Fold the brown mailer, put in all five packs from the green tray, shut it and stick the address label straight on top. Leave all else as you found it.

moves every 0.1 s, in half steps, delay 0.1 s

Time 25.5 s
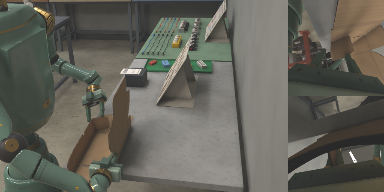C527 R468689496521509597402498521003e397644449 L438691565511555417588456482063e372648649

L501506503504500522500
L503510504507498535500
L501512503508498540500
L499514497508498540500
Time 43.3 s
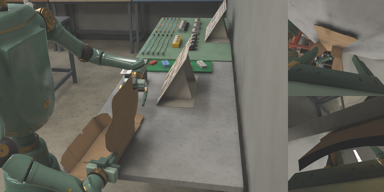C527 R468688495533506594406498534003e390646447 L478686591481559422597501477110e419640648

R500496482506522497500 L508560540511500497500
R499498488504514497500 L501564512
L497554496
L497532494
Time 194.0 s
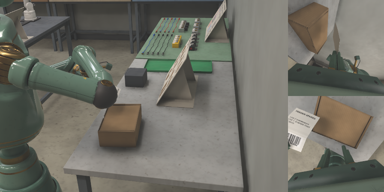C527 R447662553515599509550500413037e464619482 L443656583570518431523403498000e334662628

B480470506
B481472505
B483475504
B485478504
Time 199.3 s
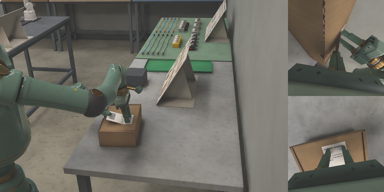C527 R478683551517598498492500400036e455625482 L457680553570525433531405497000e346664589

hold
hold
hold
L495498506
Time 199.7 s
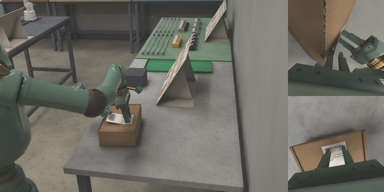C527 R478683551517598498492500400036e455625482 L457680553570524433530405497016e346664589

L484496514e487500504
L476494524e477500510
L471494530500500500503e472498519
L470490541502502501512e470494527
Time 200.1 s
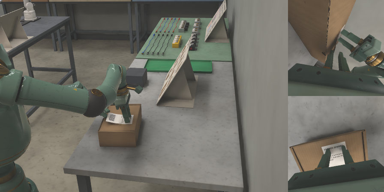C527 R478683551517598498492500400036e455625482 L454680556570524433530405498016e343664590

L471484555501502503500
R498500499 L476480571499500502514
R496482500 L484476582499500502500
R479474501 L489474578500500504508
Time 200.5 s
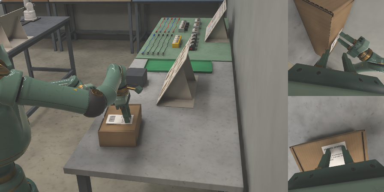C527 R478683551517598498492500400035e455625481 L448677565570525433532405497041e337662597

R457480500 L490478562
R450496501 L493488539
R461510502 L496496516
R478518502
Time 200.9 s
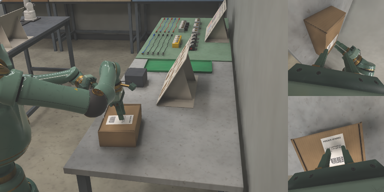C527 R471680552518598499492500400035e456625480 L446672581569527433534406497050e336658605

R491524500
R496520498
hold
R498496499
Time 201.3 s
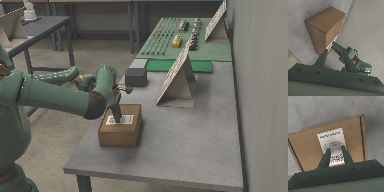C527 R468684552517598499492500400035e455627481 L446672582569527433534406497050e336657605

R496480500
R481472501
R458480503
R453498503
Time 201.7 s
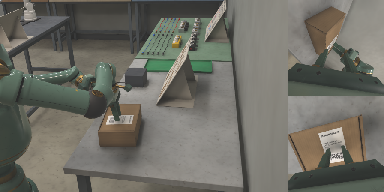C527 R467681552518598499492500400035e456625480 L446673582569527433534406498050e336658605

R465510502
R479520501
R491524500
R497518501
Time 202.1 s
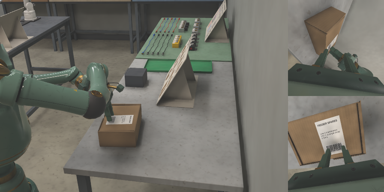C527 R459682552518598499492500400035e455627481 L446672582569527433534406498050e336658605

R500508500
hold
hold
hold
R500484500 L500474500
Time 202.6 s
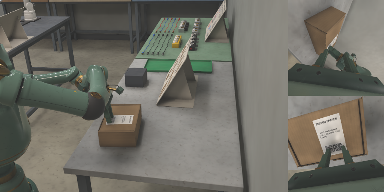C527 R459684553518598499492500400035e454628481 L446672582569527433534406498050e336658605

R500464496500500500512 L496450503500502500515
R505450482 L480444521
R508452463500500500525 L459448544500500500529
R516454439 L435448568500500500500
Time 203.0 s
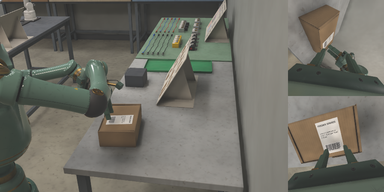C527 R459677550518598499492500400061e456624480 L443663585569527433534406497079e334655610

R522460419499500502527 L418448584500502500516e431458541
R526462407 L412448591
R526462403500500500510 L418452588
R525460400 L435462568
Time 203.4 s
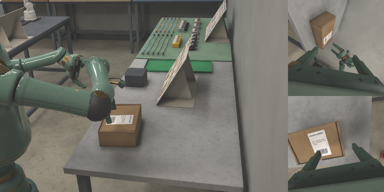C527 R463669535517598499492501400100e462619464 L428653601569527433534406497110e320646619

R526462403e504474405 L454472548
R521470421e498482427 L476486524
R516480443 L493496510
R508490472
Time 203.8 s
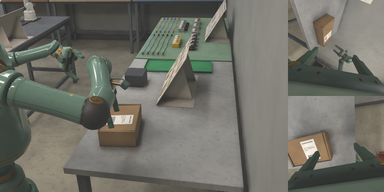C527 R468661515518598500492501400110e463614445 L418647612569527433534406497110e312638623

R503496490
hold
hold
hold
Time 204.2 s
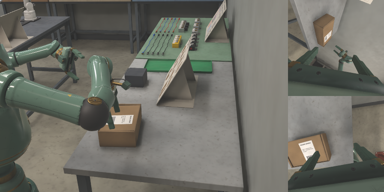C527 R469660513517598499492501400110e463612441 L418647612569527433534406498110e313639623

hold
hold
hold
hold
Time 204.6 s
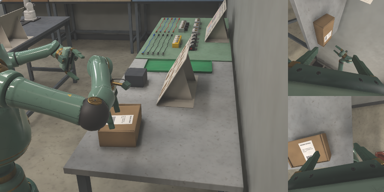C527 R469660513517598499492500400110e463612441 L418647612569527433534406498110e313639623

hold
